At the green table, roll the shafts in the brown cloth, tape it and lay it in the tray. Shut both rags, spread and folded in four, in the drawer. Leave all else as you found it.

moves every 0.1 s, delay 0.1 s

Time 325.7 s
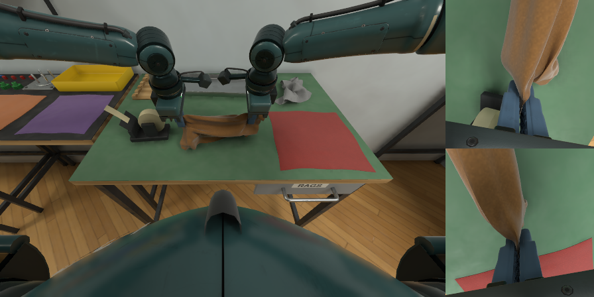C550 R522586347500597523501477597003e587512303 L469586343501597523499523403004e403513299 E500550

R500508491 L499509491502500500500
R500509491502500500500 L500510492502500500500e499499499
R501510492 L500510492
R501510492e500500500 L500509492
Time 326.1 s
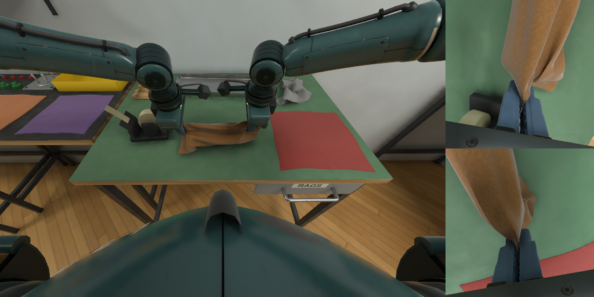C550 R522590343500597526501474597003e588513303 L469591339500597525499525403004e403513299 E500550

R500510493 L500510492
R499509493 L500509493
R500507494 L500508494
R500505495 L499505496
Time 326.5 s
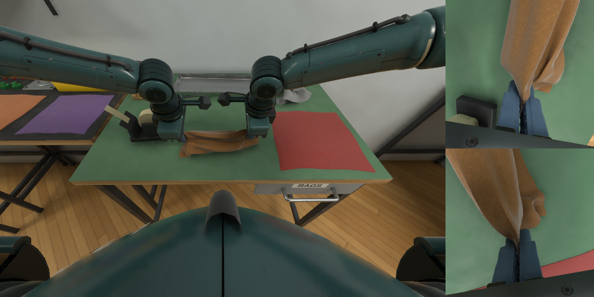C550 R522594340500597526501474597003e588514303 L469595336500597525499525403004e403515300 E500550

L499502498
R500500499 L500500499
hold
hold
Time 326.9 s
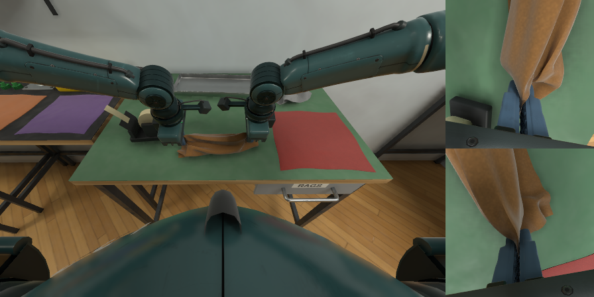C550 R522596339500597526501474597003e588514303 L469597335500597525499525403004e403515300 E500550

hold
hold
hold
hold
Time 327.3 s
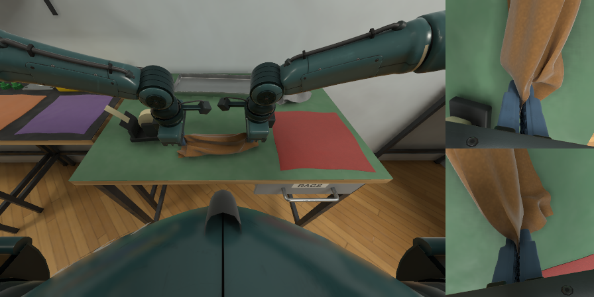C550 R522596339500597526501474597003e588514303 L469597335500597525499525403004e403515300 E500550

hold
R500498501 L500497501
R500496503 L500495502501500500500
R500492505 L500492505
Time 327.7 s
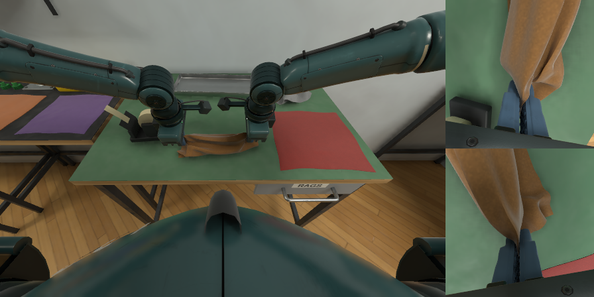C550 R522596340500597526501474597003e588514303 L469596336500597525499525403004e403515300 E500550

R500488507 L500489507
R500486509 L500486509
R501485510 L500484510
R501485511 L500484512
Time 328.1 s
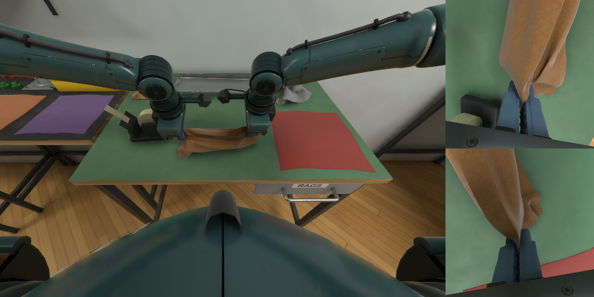C550 R522591343500597526501474597003e588513303 L469592339500597526499526403004e403514299 E500550

R500485512 L500485512
R500486513 L500486512
R500486513e496496500 L500486513
R500487514e496495500 L500486514501500500500
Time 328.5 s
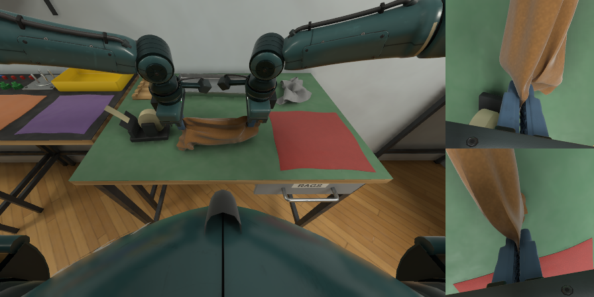C550 R523585348500597526501474597003e587512303 L469586344500597526499526403004e404512299 E500550

R500488515e495496500 L500487514
R500488515 L501488515e505496501
R500489515 L501489515e506496502
R500489515 L500488515e505497502
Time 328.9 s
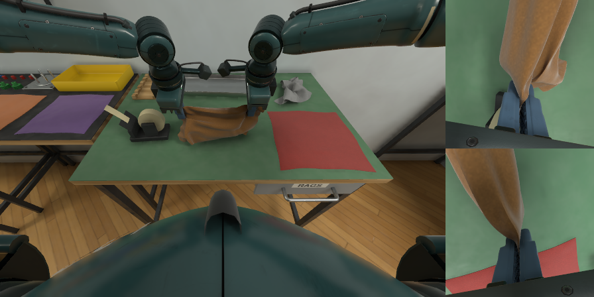C550 R523580355500597526501474597003e585510303 L470581351500596526499526404004e407511300 E500550

R500490515 L500489515e505499502
R500489515 L500489515e506499503
R500489515 L500489515e506499503
R500490513 L500490514e505499502
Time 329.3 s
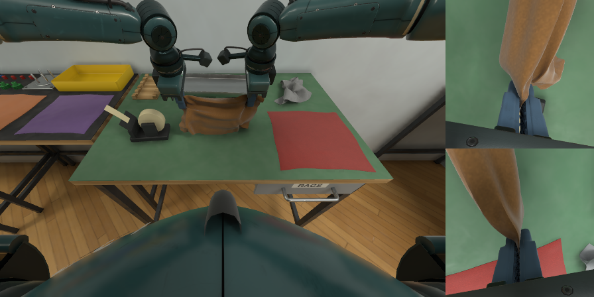C550 R523576362500597526501474597003e582511304 L470577358500597526499526404004e409511301 E500550

R500492511 L500491511e505499502
R500493508 L500493508e503499501
R500495505 L500495505e502499501
R500497502 Le501499500
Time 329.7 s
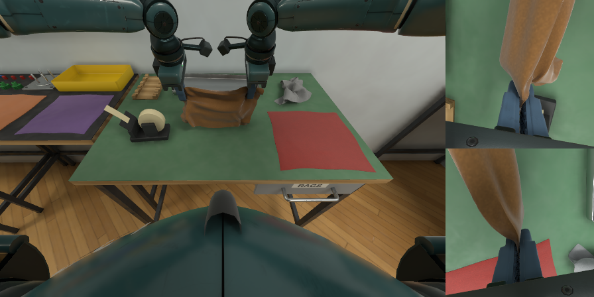C550 R523573366500597526501474597003e580511305 L470574362500596526499526404004e411510302 E500550

hold
hold
hold
hold
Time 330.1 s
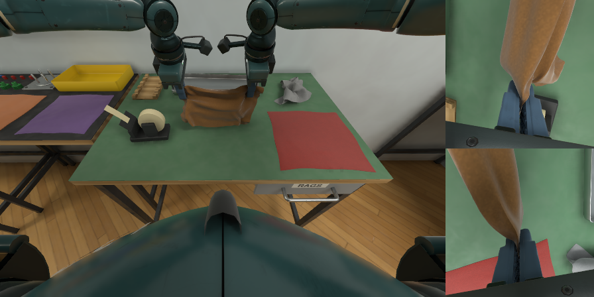C550 R523573367500597526501474597003e580511305 L470573363500596526499526404004e411510302 E500550

hold
hold
hold
R501499500
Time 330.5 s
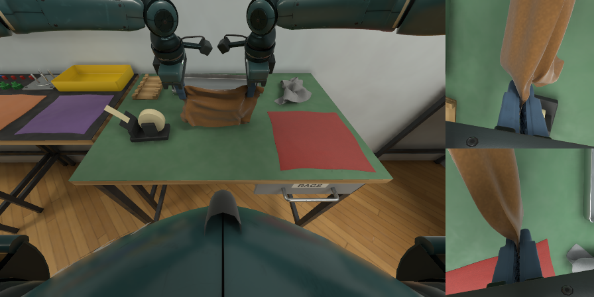C550 R523573367500597526501474597003e580511305 L470573363500596526499526404004e411510302 E500550

L499498500
R502499500 L498498500
hold
R502498499 L498499499
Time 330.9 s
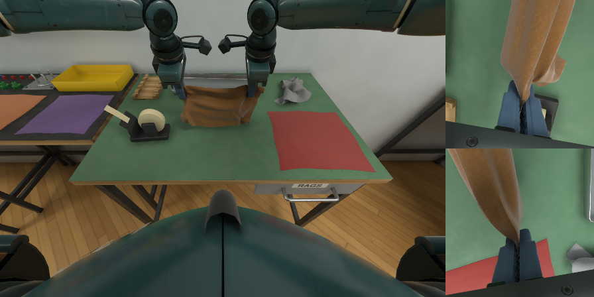C550 R523573367500597526501474597003e580511305 L469573363500596526499526404004e411510302 E500550

R502498499 L498499499
R502498500 L497499500
R502499500
R503499500 L498498500
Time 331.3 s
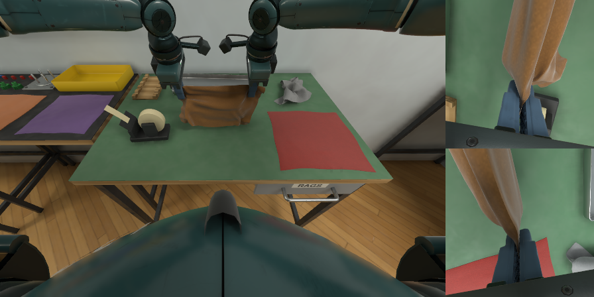C550 R524573367500597526501474597003e581511305 L468573363500596527499527404004e410510302 E500550

L498498499
R502499500 L498498499
R502499499 L498499500
R503499500 L498499500
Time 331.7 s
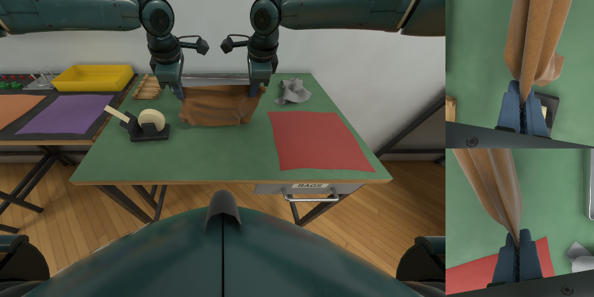C550 R525573367500597526501474597003e581511305 L468573363500596527499527404004e410510302 E500550

R503498500 L497499499
hold
R503499499 L497498500
R504499500 L497499500500500500500
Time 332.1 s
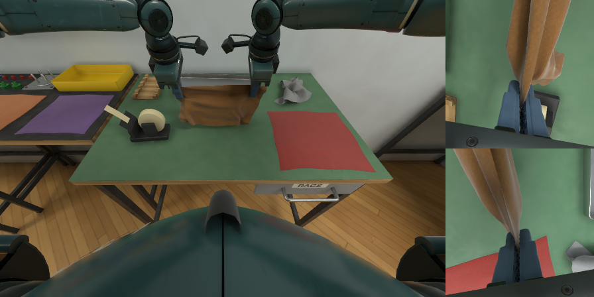C550 R525573366500597526501474597003e582511304 L467573363500596527499527404004e409511301 E500550

L497499500
R499499500 L500499500
hold
R501499500500500500500
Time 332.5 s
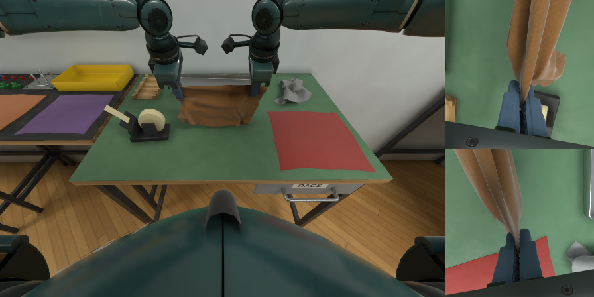C550 R525573367500597526501474597003e582511304 L467573363500596526499526404004e409511301 E500550

hold
hold
hold
hold
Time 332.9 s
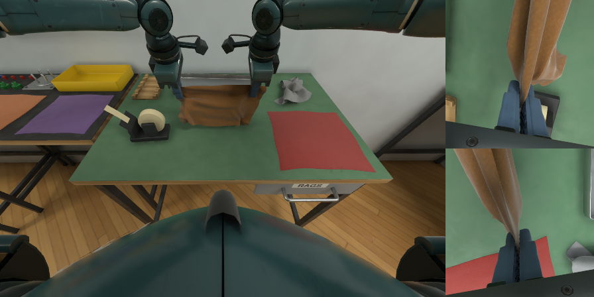C550 R525573367500597526501474597003e582511304 L467573363500596526499526404004e409511301 E500550

hold
hold
hold
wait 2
R501498501501501500500 L499499500502500500500
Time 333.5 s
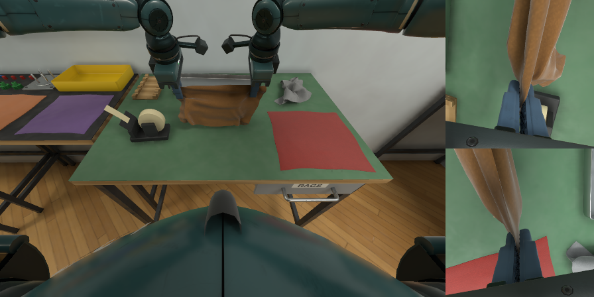C550 R525573367500597526501474597003e582511304 L467573363500596526499526404004e409511301 E500550

R501498502502501500500 L499499502503500500500
R501498504504500500500 L499498504505500500500
R501498506506500500500 L499498506508500500500
R501498508508500500500 L499497507510500500500
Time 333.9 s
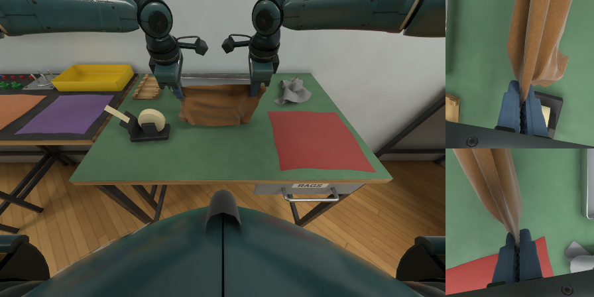C550 R525573368500596530501470596003e582511304 L467573364500595532499532405004e408511301 E500550

R502497509509500499500 L499497508511500500500
R502497510510500499500 L499498509512500500500
R502497509510501500500 L499498509512500500500
R502497509510501500500 L499497509512500499500
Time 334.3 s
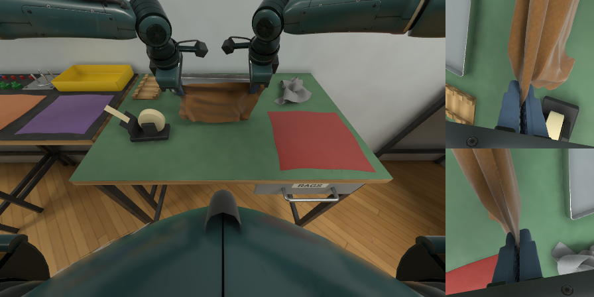C550 R525572372500591542501458591003e584510303 L467573368501589547498547412004e406510300 E500550

R502497509509500500500 L498497509512500499500
R501497509509500500500 L498497509512499500500
R502497509510501500500e500495498 L498497509512499500500e499498498
R502496510510501500500 L498497508513500500500
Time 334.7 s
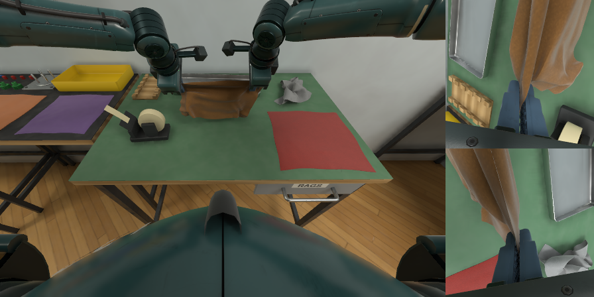C550 R525572376500585553501447585003e584509303 L467572372501579561499561421004e405510299 E500550

R502496509510500499500 L498497508512500500500
R502497508509500499500 L498498508511499500500
R502497507507500500500 L498498507510499500500
R502498505505500500500 L498498504507500500500
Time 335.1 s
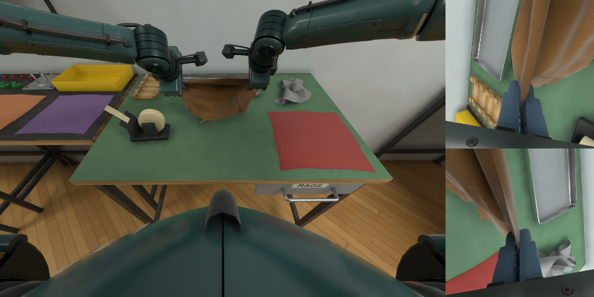C550 R525571379501577564501436577003e584509303 L467571376501568573499573432004e404512299 E500550

R502499503503501500500 L498499502504500500500
R502499501502501500500
hold
hold
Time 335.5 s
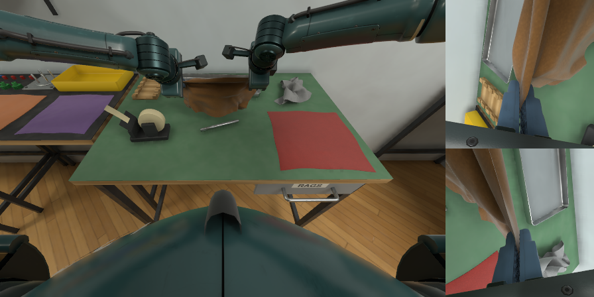C550 R526570380501574567501433574003e584509303 L467571377502564576499576436004e404512299 E500550

hold
hold
hold
hold
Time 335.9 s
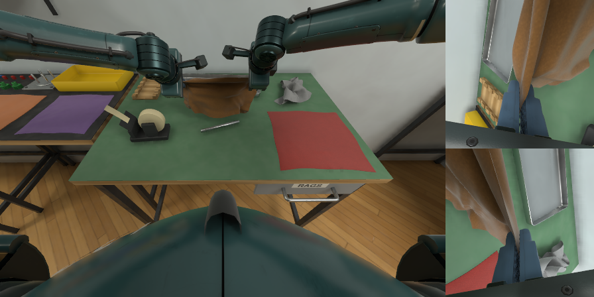C550 R526570380501574567501433574003e584509303 L467571377502564576499576436004e404512299 E500550

hold
hold
hold
hold
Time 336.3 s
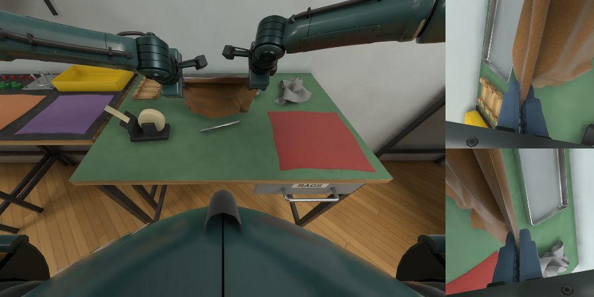C550 R526570380501574567501433574003e584509303 L467571377502564576499576436004e404512299 E500550

hold
hold
hold
hold
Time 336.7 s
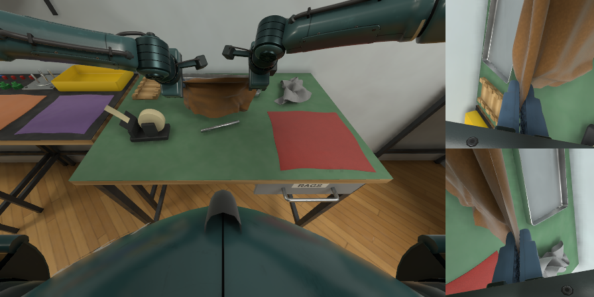C550 R526570380501574567501433574003e584509303 L467571377502564576499576436004e404512299 E500550

hold
hold
hold
hold
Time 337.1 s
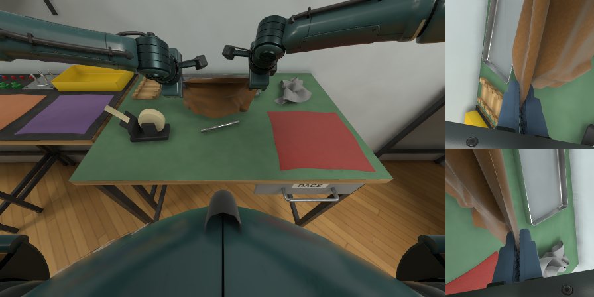C550 R526570380501574567501433574003e584509303 L467571377502564576499576436004e404512299 E500550

hold
R502500499499500499500 L498499499
R502500498498500499500 L498499498498499500500
R501499496496501500500 L498499497495499500500
R501498495495501500500 L498499496493499501500
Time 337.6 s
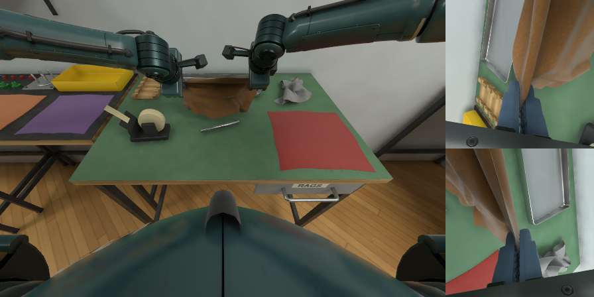C550 R526570379501577564501436577003e584509303 L467571376502567574499574433004e404512299 E500550

R501498493493500500500 L498500494490500501500
R501499491490500500500 L499500493488500500500
R501499489489500500500 L499499492487499500500e505493500
R501499489489500500500 L499499492486499500500e506493500
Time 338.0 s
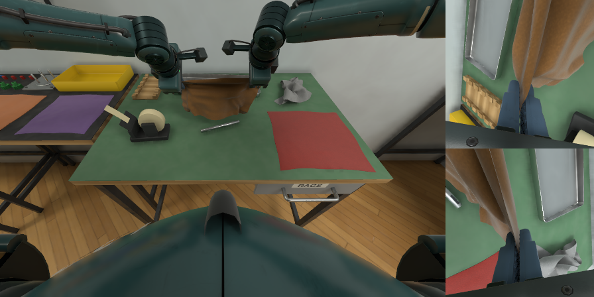C550 R525570376501584554501446584003e584509303 L467571373501579562499562421004e406510299 E500550

R501498489489500500500 L499499491486500500500
R501499489489500499500 L500499491486500500500
R501498489489500499500 L500499491486500500500
R501498489489500500500e496499501 L500499491486500500500
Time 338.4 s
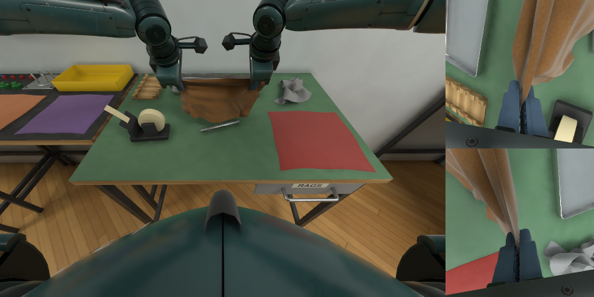C550 R526570371501592539501461592003e583509303 L467570370501589545499545411004e408509300 E500550

R500498489489500500500e495499501 L500499490486500500500
R500498489489500500500e495500502 L500498490486500500500
R500499489489500500500 L500499490486500500500
R501498488489500500500 L500499490486500500500
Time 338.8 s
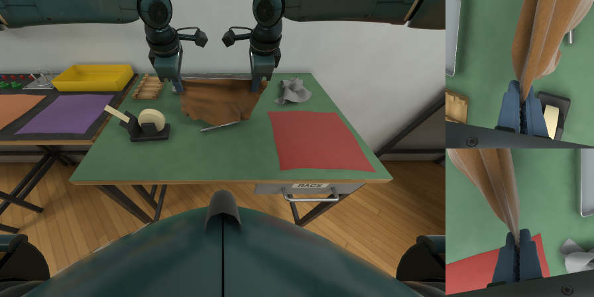C550 R525569367501597524501476597003e581510304 L467570366501597526499526403004e411510302 E500550

R501498484490500500500 L501499486488500501500
R501498480491500500500 L501498481491500501500
R501498478492500500500 L501498478492500500500
R501499478493500500500 L501498478492500500500e498496497
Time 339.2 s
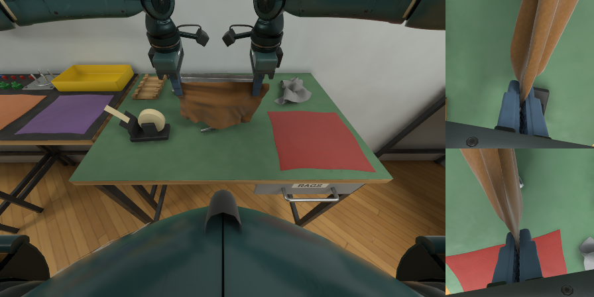C550 R526569360500599511501489599003e582510304 L468570359500599512499512401004e412510303 E500550

R501499477493500500500 L502499478492500500500e498496497
R502499477492500500500 L502499477492500500500e498498498
R502498478492500500500 L501500477492500500500e497499498
R501499478492500500500 L501499478492500500500
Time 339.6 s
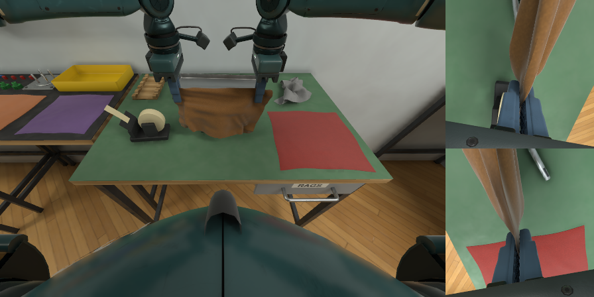C550 R526569350500600500501500600003e584510303 L469570350500600500499500400004e411509302 E500550

R501499478493500500500 L501499478493500500500
R502500478494500500500e506497496 L501500478494500500500
R502500479496500500500e506495495 L501501479496500500500
R501500479497500500500 L501500479497499500500
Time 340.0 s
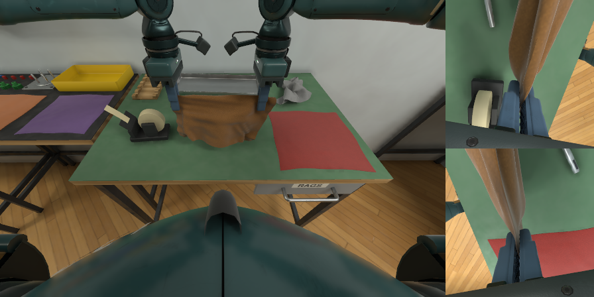C550 R527569341500600492501508600003e587509301 L469570340499600492499492400004e409509300 E500550

R501500479 L501500479498500500500
R502500480498500500500 L501501480498500500500
R502501480 L501501480
R502501480 L501501479498500500500e495496495
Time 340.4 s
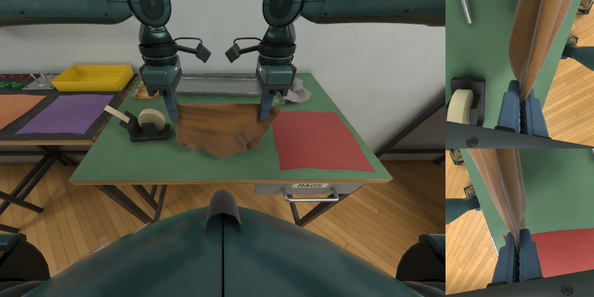C550 R527570332500599489501511599003e591508299 L470571331499599490500490401004e406509299 E500550

R501501480498500500500 L501501479e495496495
R501502480 L501502480498500500500e495498496
R502505482498500499500 L501505483498500500500e496501498
R502509486497500499500 L501510487497500500500e498503500
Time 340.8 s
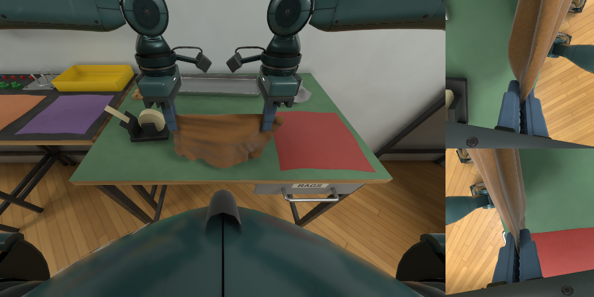C550 R527572323500599487501513599003e594508297 L470572323499599487500487401004e404508297 E500550

R501514495497500500500 L500514495497500500500
R501517504497500501500 L500517504497500500500
R501517508497500500500e496508506 L500517508497500499500
R501517509497500500500e494507507 L500517509497500499500
